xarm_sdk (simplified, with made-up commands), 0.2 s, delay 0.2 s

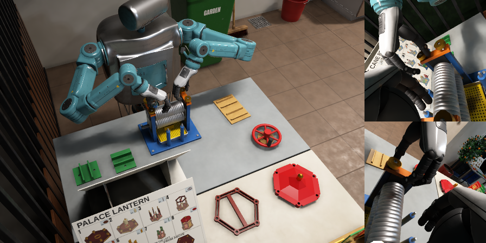R 447 -54 231, -1 0 -100, 50 87 0, 41, tips 20 13 126, 21 68 125, 4 69 125. L 408 70 231, -1 0 -100, -50 87 0, 48, tips 17 -6 125, 21 -69 125, 4 -69 125. Base. Camera 1345 -329 1246, -59 25 -76, 40 92 0
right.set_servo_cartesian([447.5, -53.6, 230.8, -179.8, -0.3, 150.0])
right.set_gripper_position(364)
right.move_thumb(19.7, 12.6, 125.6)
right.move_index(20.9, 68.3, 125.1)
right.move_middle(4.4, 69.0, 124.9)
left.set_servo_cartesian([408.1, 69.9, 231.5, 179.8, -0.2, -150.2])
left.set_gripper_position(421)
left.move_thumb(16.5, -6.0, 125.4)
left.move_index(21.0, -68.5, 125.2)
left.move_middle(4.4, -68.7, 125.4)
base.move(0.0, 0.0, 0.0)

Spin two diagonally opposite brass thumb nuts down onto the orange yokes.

right.set_servo_cartesian([468.9, -51.9, 230.8, -180.0, -0.2, 150.0])
right.set_gripper_position(207)
right.move_thumb(19.0, 31.2, 123.7)
right.move_index(21.0, 68.5, 125.2)
right.move_middle(4.5, 69.2, 125.0)
left.set_servo_cartesian([400.1, 51.4, 231.1, 180.0, -0.1, -150.3])
left.set_gripper_position(249)
left.move_thumb(9.2, -27.3, 123.4)
left.move_index(21.0, -68.8, 125.2)
left.move_middle(4.4, -68.9, 125.4)
base.move(0.3, 0.0, 0.0)
